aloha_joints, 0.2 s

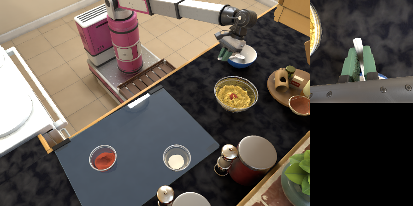R joints -3 106 201 239 -28 -108 -91, 874 -28 1024, -3 -45 -89, -100 7 0, 11. Camera 1335 -764 1790, -49 35 -80, 63 77 -4
[-0.059, 1.847, 0.201, 0.239, -0.494, -1.877, -1.582, 0.12]

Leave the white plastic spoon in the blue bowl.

[-0.060, 1.842, 0.200, 0.238, -0.492, -1.873, -1.578, 0.00]
